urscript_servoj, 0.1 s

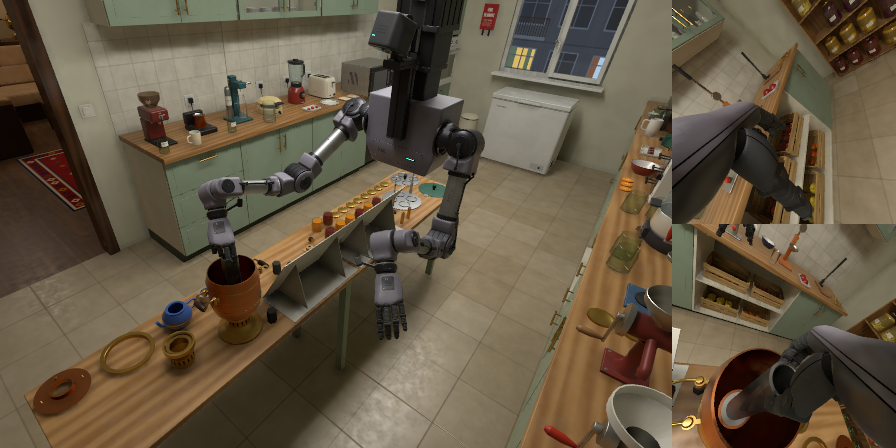R joints 52 7 55 38 -91 -61, 671 -246 341, 0 0 -100, 47 89 0, 45, tips 18 17 124, 23 76 125, 5 77 125, -12 43 56, -28 40 51. L joints 14 5 112 153 88 -158, 539 286 319, 4 25 -97, -83 -53 -17, 96, tips 15 12 123, 26 -105 124, 5 -106 125, -16 -106 122, -40 -102 103. Torso joints 610. Base. Camera 1188 607 1117, -65 -52 -55, -64 77 4
servoj([0.9068, 0.1277, 0.9664, 0.6678, -1.5856, -1.0646]) # right
rq_move(135) # right
set_thumb([0.018, 0.017, 0.124]) # right
set_index([0.023, 0.076, 0.125]) # right
set_middle([0.005, 0.077, 0.125]) # right
set_ring([-0.012, 0.043, 0.056]) # right
set_little([-0.028, 0.040, 0.051]) # right
servoj([0.2385, 0.0911, 1.9508, 2.6739, 1.5424, -2.7598]) # left
rq_move(0) # left
set_thumb([0.015, 0.012, 0.123]) # left
set_index([0.026, -0.105, 0.124]) # left
set_middle([0.005, -0.106, 0.125]) # left
set_ring([-0.016, -0.106, 0.122]) # left
set_little([-0.040, -0.102, 0.103]) # left
set_torso([0.610])
set_base([0.000, 0.000, 0.0000])

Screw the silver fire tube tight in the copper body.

servoj([0.9130, 0.1288, 0.9548, 0.6717, -1.5811, -1.0735]) # right
rq_move(175) # right
set_thumb([0.017, 0.061, 0.107]) # right
set_index([0.021, 0.052, 0.119]) # right
set_middle([0.005, 0.054, 0.117]) # right
set_ring([-0.012, 0.043, 0.055]) # right
set_little([-0.027, 0.040, 0.051]) # right
servoj([0.2411, 0.0903, 1.9487, 2.6736, 1.5425, -2.7600]) # left
set_base([0.000, 0.000, 0.0001])
